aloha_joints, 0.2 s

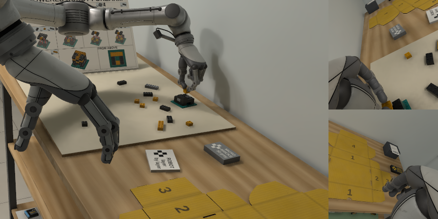R joints 61 110 -49 118 -86 60 -148, 493 -400 280, 0 0 -100, 100 0 0, 104, tips 9 -10 133, 25 112 135, 7 113 135, -11 113 131. L joints 47 59 -29 69 96 -74 -41, 714 451 64, -5 -6 -100, -64 77 -2, 2, tips 17 -37 122, 20 -62 125, 7 -48 67, -11 -47 61. Torso joints 670. Base. Camera 619 -997 598, 2 92 -39, 100 2 8
[0.827, 1.038, -0.504, 1.212, 1.675, -1.288, -0.716, 0.02, 0.017, -0.037, 0.122, 0.020, -0.062, 0.125, 0.007, -0.048, 0.067, -0.011, -0.047, 0.061, 1.073, 1.922, -0.851, 2.052, -1.505, 1.055, -2.580, 1.00, 0.009, -0.010, 0.133, 0.025, 0.112, 0.135, 0.007, 0.113, 0.135, -0.011, 0.113, 0.131, 0.670, 0.000, 0.000, 0.000]

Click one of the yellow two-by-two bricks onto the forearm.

[0.835, 1.023, -0.509, 1.191, 1.664, -1.279, -0.727, 0.00, 0.018, -0.046, 0.120, 0.020, -0.054, 0.121, 0.007, -0.048, 0.067, -0.011, -0.046, 0.061, 1.072, 1.923, -0.851, 2.052, -1.503, 1.054, -2.580, 1.00, 0.009, -0.010, 0.133, 0.025, 0.112, 0.135, 0.007, 0.113, 0.135, -0.011, 0.113, 0.131, 0.670, 0.000, 0.000, 0.000]
